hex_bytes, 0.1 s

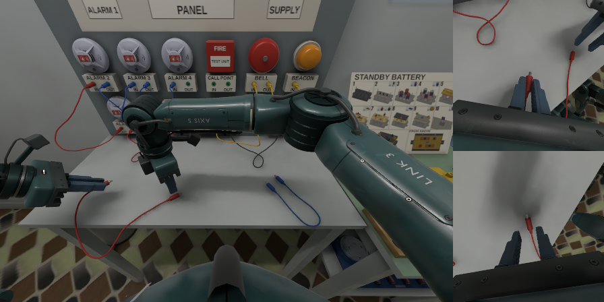R -155 348 273, 0 100 -1, 56 -1 -83, 28. L -341 337 264, 50 71 49, 71 -1 -71, 11. Base. Head 0 40. Camera 412, 0 64 77, 100 0 0

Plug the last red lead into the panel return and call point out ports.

80780789C80B8087F1BFA800800800800800800FFA800800800800800
